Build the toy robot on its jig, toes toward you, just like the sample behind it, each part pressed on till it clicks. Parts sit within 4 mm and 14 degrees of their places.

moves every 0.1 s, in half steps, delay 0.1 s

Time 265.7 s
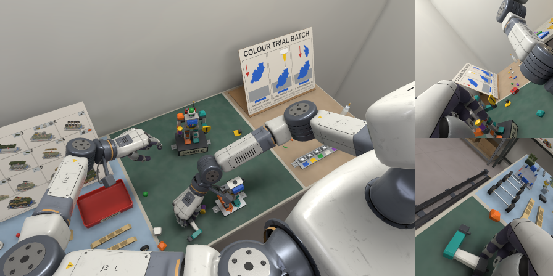C552 R496738342504600495426500432008t515530624i515562626m506543574r490540566l478539560e579657390 L466684375540587529429550450020t515478625i515428625m506457574r490460566l479461560e437630276

Rt500501500i500497499
Rt500506498i501492497m500500499r500500499l501501498
Rt501512496i502488495m500500497r500500497
Rt501515495i502487495l501501497
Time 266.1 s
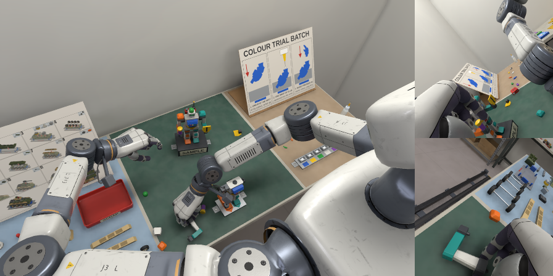C552 R496738342504600495426500432006t515530624i516559625m506543573r490540565l479539559e579657390 L466684375540587529429550450020t515478625i515428625m506457574r490460566l479461560e437630276

Rt502515496m500500497r500500497
R500498500m500500497r500500497l501500498
R500486500i502487496m500500497r500500497l500500498
R500472500m500500497r500500497l500500498
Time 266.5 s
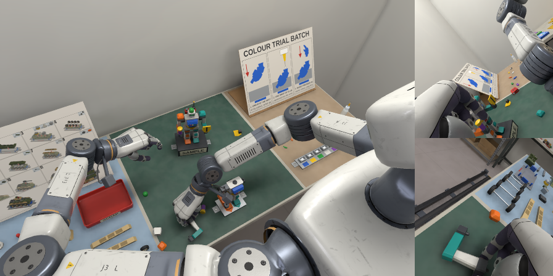C552 R496737342504600495426500432005t515531624i516559625m506544570r490540562l479540556e579657390 L466684375540587529429550450020t515478625i515428625m506457574r490460566l479461560e437630276

R502454501502500501500
R503438502506498506500m500500497r500501497l500501498
R511422504515498514500e513436540
R522414506523498520500 L500500500
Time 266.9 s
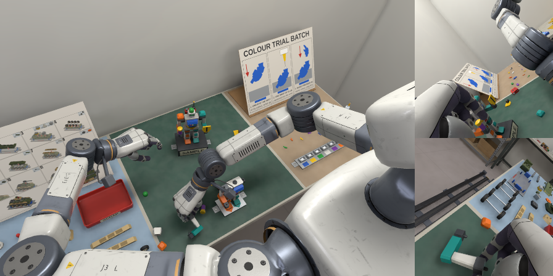C552 R496726343501600498427500432005t515532624i516559626m506544566r490541558l478541553e580651394 L466684376540587529430550450020t515478625i515428625m506457574r490460566l479461560e437630276

R530416508525498524500m500500497r500501498l500501498
R533424510527496525500
R534430513527494525500
R534436513526494527500m500501499r499502499
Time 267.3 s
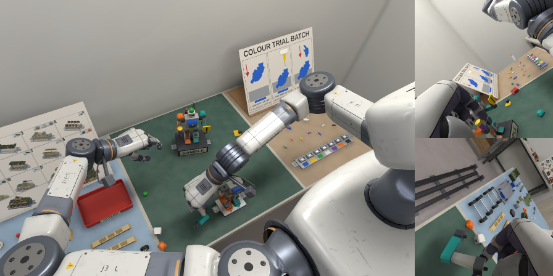C552 R501711345485598515428500431005t515532624i516559626m507544564r490542556l478542552e587639403 L466684375540587529430550450020t515478625i515428625m506457574r490460566l479461560e437630276

R536440517528492528500
R541446517526488527500
R542448520526486527500
R543454521523484528500
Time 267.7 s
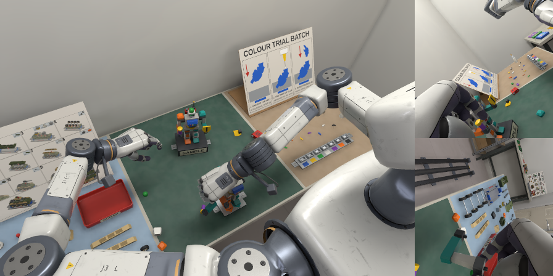C552 R509696350462586533434499425006t515532624i516559626m507545563r489543556l478542551e600638407 L466684375540587529430550450020t515478625i515428625m506457574r490460566l479461560e437630276

R545460522521482527500
R547466523520480526500
R549470524518478525500
R549476524515474525500
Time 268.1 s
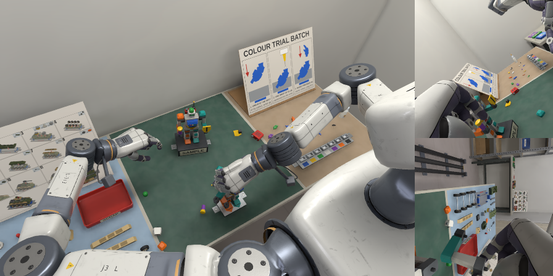C552 R518686355440570539445500417006t515532624i516559626m507545563r489543556l478542551e617636410 L466684376540587529430550450020t515478625i515428625m506457574r490460566l479461560e437630276

R548482526514472524500
R546486527512472523500
R544490528508468521500
R542496527505466519500
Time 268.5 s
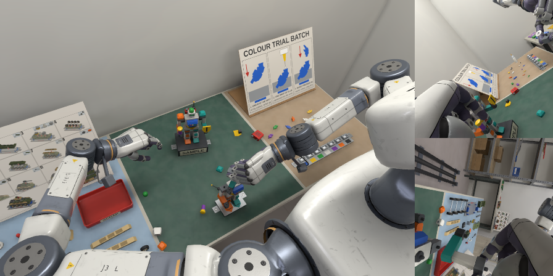C552 R528682360422554531463500407006t515532624i516559626m507545563r489543556l478542551e638630408 L466684376540587529430550450020t515478625i515428625m506457574r490460566l479461560e437630276

R539502528504466516500
R538508527503464515500
R535512528502464513500
R533516527501464510500
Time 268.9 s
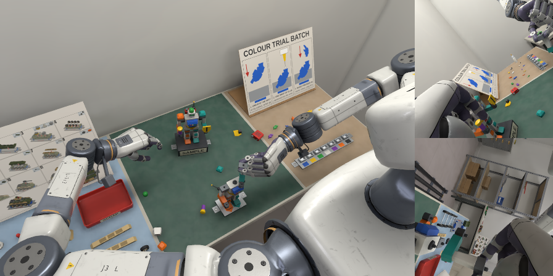C552 R536682364410542510489500401006t515532624i516559626m507545563r489543556l478542551e648619407 L466684375540587529430550450020t515478625i515428625m506457574r490460566l479461560e437630276

R530522525501462510500e491494504 Le500498500
R526526522499460509500e488516505 Le500498500
R523532520500460504500e481532505
R519538518499460502500
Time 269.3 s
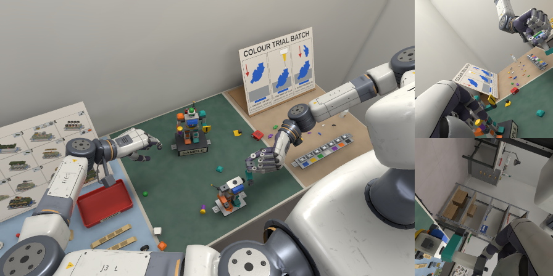C552 R543686368408535484517500401006t515532624i516559626m507545563r489543556l478542551e647617407 L466684375540587529429550450020t515478625i515428625m506457574r490460566l479461560e437630276

R514544515499462502500
R505548512499462502500e447542511
R492548502499468502500
R483544493500480500500
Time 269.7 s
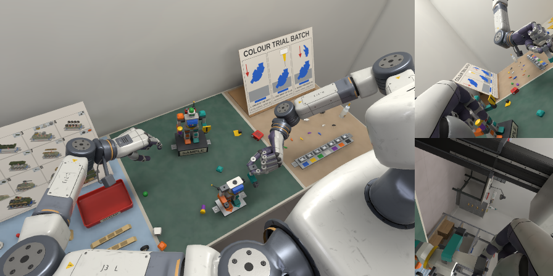C552 R546695370415534459544500410006t515532624i516559626m507545563r489543556l478542551e639625409 L466684375540587529429550450020t515478625i515428625m506457574r490460566l479461560e437630276

R479530488501490498500
R481516489
R488506493500500500500
hold
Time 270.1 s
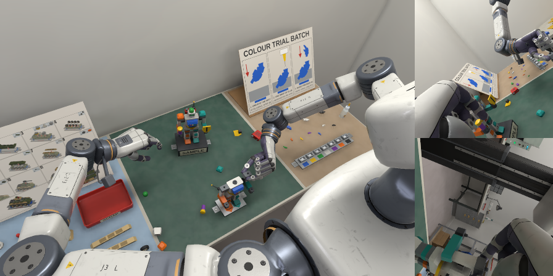C552 R542701368419534453550500414006t515532624i516559626m507545563r489543556l478542551e630630410 L466684375540587529429550450020t515478625i515428625m506457574r490460566l479461560e437630276

hold
hold
Rt502520493i504479491m500500501r500500501
Rt503526490i505474488
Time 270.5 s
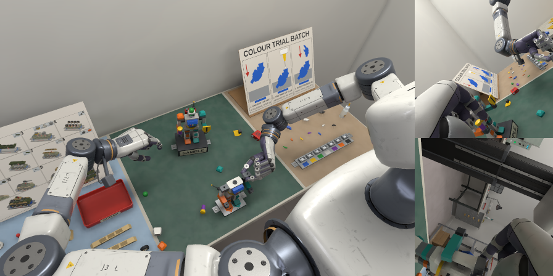C552 R542701368418534453550500413006t515532624i516559626m507545563r489543556l478542551e629631410 L466684376540587529429550450020t515478625i515428625m506457574r490460566l479461560e437630276

Rt503526489i505473487
Rt504528489i504473487r500500499
Rm500500499
hold
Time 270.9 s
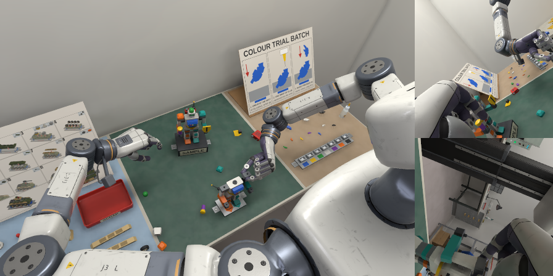C552 R542701368418534453550500413005t515532624i516559625m507545563r490543556l478542551e629631410 L466684376540587529429550450020t515478625i515428625m506457574r490460566l479461560e437630276

R500502500501500498500
R497504498502498485500
R491506495504498474500
R490504497502498480500
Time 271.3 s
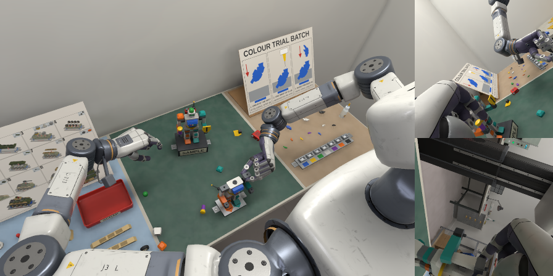C552 R542702368421540453551497414005t515532624i516559625m507545562r490543556l478542551e628630410 L466684376540587529429550450020t515478625i515428625m506457574r490460566l479461560e437630276

R497504498
R500504500
R503506499
R500506500
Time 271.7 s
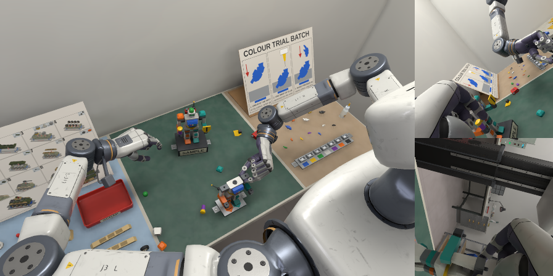C552 R541703367424545452551495414005t515532624i516559625m507545562r490543556l478542551e624628411 L466684375540587529429550450020t515478625i515428625m506457574r490460566l479461560e437630276

R500506500
hold
R500502500
hold
